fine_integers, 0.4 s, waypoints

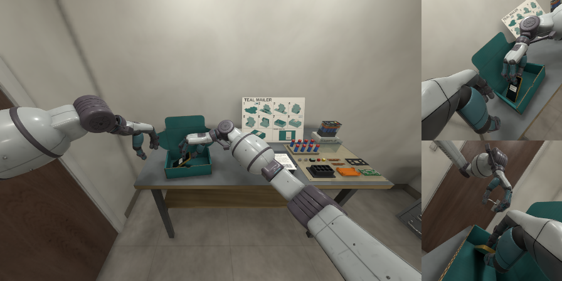R 798 131 80, -7 53 -84, -9 84 54, 11, tips 21 32 152, 30 63 154, 3 64 153. L 720 269 176, 2 -2 -100, -95 30 -2, 50, tips 21 -23 153, 30 -93 155, 6 -93 155. Base. Head 0 34. Camera 239 0 559, 82 0 -57, 0 -100 0
79815,13101,7988,1647,-29753,-8684,1142,2126,3182,15232,3016,6282,15371,320,6447,15267,72027,26888,17624,-18597,25307,-438,4991,2149,-2285,15338,2979,-9304,15461,583,-9327,15455,0,0,0,-11,6008

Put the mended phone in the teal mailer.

79861,12889,5314,1705,-30479,-6325,5391,2170,1280,15266,3019,9014,15491,529,9043,15457,72030,26882,17622,-18597,25308,-438,4976,2138,-2216,15325,2977,-9310,15458,618,-9318,15426,0,9,0,-40,6013
